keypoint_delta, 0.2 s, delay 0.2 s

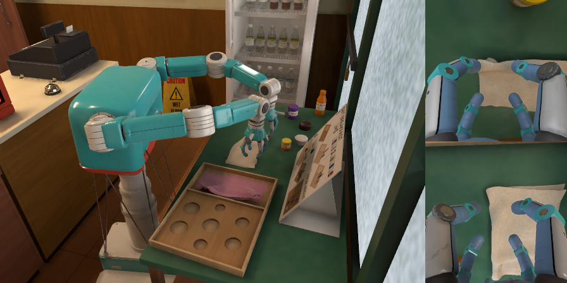R 146 780 1091, -2 100 0, -36 -1 93, 55, tips 0 -34 123, 34 0 123, 0 34 123, -34 0 123. L 215 789 1264, -3 100 1, 37 2 -93, 55, tips 0 34 123, 34 0 123, 0 -34 123, -34 0 124. Base. Camera 841, -2 55 83, 100 3 0

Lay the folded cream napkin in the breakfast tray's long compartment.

R499542498496501497494499506t500500500i500500500m500500500r500500500 L500536495494500506499498498t500500500i500500500m500500500r500500500 B501500500
